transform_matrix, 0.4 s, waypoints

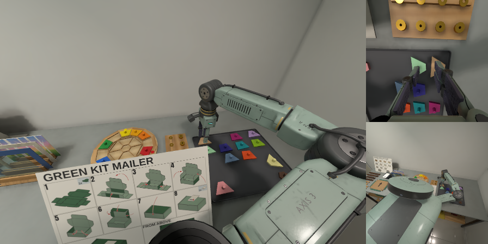R 692 -37 887, 0 0 -100, 95 31 0, 34. Base. Camera 240 11 1348, 76 10 -64, 12 -99 0
matrix: -0.311 0.951 0.004 0.692 0.951 0.311 0.001 -0.037 0.000 0.004 -1.000 0.887; gripper: 0.034
base: 0.000 0.000 0.000

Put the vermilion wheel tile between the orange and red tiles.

matrix: -0.688 0.726 0.003 0.674 0.726 0.688 -0.003 -0.186 -0.004 0.000 -1.000 0.881
